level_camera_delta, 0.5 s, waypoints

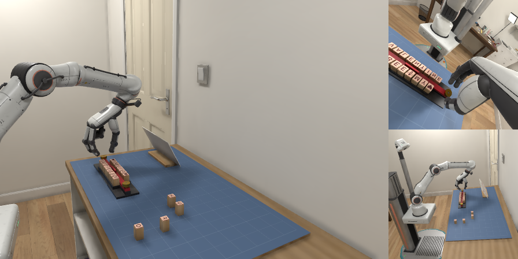R -367 408 1157, 0 100 0, -83 0 -56, 42, tips 21 35 177, 34 98 178, 9 99 178, -14 57 94, -30 56 84. Base. Camera 489, 1 26 97, 100 -3 0

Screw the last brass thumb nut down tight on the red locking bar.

R499501502499427500499t500500500i500500500m500500500r500500500l500499501 B500500500
